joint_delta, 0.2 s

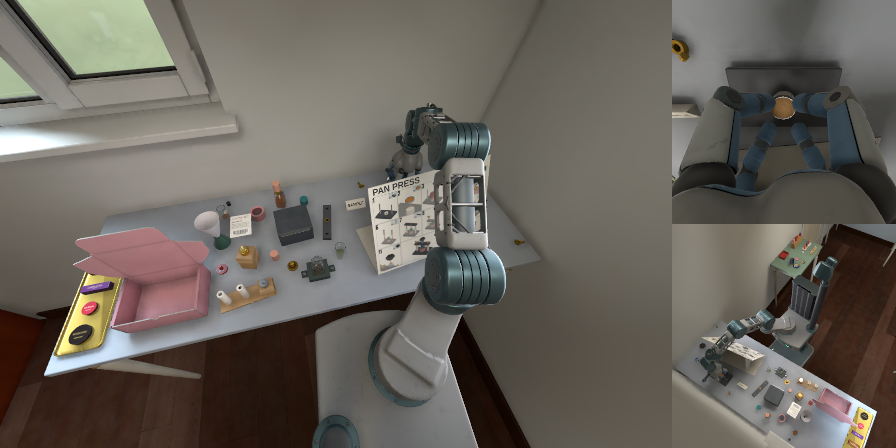R joints 42 -35 53 67 0 61 121, 678 -169 866, 0 0 -100, -61 -79 0, 35, tips 0 -27 158, 27 0 157, 0 27 157, -27 0 157. Torso joints 593. Base. Head -6 54. Camera 12 156 1555, 58 -6 -81, -10 -100 0

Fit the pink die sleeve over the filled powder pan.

R497504479496500525484523t500488500i512500500m500512500r487500500 B500500500
